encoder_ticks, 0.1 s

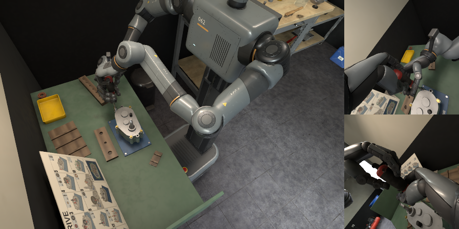R joints 2 61 -42 92 -2 49 133, 464 -177 1084, -19 98 0, 98 19 0, 5, tips 17 36 124, 24 58 124, 6 57 124, -14 58 121. L joints 62 16 -69 104 37 -73 50, 468 -202 1139, 0 0 -100, -69 72 0, 27, tips 17 -26 123, 25 -69 125, 6 -70 124, -13 -40 65. Torso joints 843. Base. Camera 698 392 1807, -42 -39 -82, -77 62 10
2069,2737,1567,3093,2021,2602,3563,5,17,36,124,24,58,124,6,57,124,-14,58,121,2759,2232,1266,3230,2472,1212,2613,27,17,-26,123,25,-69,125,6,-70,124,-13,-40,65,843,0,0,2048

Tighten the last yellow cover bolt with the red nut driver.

2069,2737,1567,3092,2022,2603,3563,5,17,37,124,24,58,124,6,57,124,-14,58,121,2790,2271,1294,3195,2703,1338,2254,12,18,-34,122,25,-64,124,6,-65,123,-13,-40,62,843,0,0,2048
